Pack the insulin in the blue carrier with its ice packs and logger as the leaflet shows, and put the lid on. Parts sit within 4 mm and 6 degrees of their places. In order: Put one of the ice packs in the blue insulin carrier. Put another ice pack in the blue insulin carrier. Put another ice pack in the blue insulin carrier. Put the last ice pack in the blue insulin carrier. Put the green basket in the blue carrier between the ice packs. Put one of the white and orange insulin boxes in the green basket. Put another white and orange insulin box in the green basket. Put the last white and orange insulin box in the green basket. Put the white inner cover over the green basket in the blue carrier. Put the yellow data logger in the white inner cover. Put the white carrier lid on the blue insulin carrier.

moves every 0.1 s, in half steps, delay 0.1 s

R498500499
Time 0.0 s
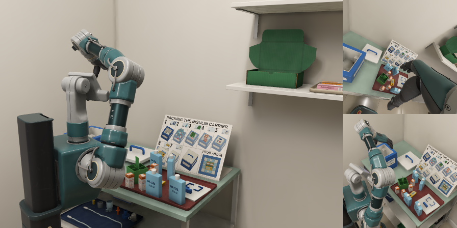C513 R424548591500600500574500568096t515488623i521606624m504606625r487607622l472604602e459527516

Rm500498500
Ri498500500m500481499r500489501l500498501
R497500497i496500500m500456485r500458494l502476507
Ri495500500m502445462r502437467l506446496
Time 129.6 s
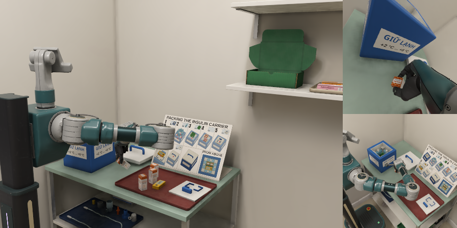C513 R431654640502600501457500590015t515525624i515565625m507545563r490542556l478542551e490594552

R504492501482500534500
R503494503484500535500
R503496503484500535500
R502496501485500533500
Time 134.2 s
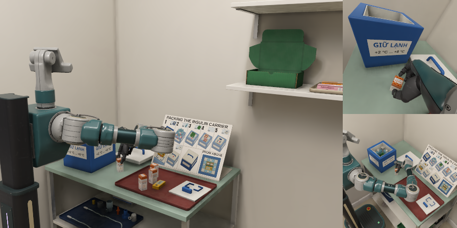C513 R432653640469594486457500590026t515518624i515575626m506543574r490541566l479539559e490597551

R491494497515500467500e503470503
R491496497515498467500
R491496497515498469500
R493498496514500471500
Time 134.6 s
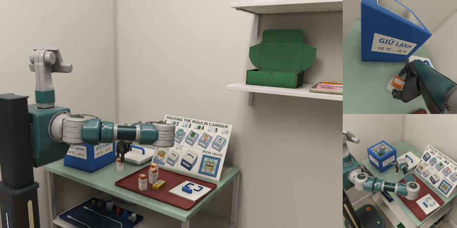C513 R431652640492600496457500590026t515518624i515575626m506543574r490541566l479539559e490592552

R492496497513500473500
R494496498509500480500
hold
R498500499501500496500
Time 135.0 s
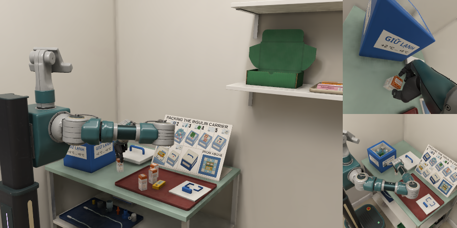C513 R431652640509600504457500590026t515518624i515575626m506543574r490541566l479539559e490591553

hold
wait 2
R496500499t500505500i500494500
R497500497501502498500
R497498497i500494500
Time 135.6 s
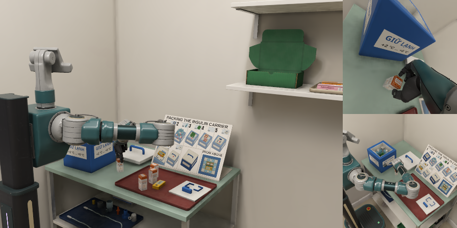C513 R431652640509599504457500590025t515519624i515574626m506543574r490541566l479539559e490591553

R496498499t500504500i500494500
Ri500494500
Rt500504500i500494500
Rt499500500i500497499
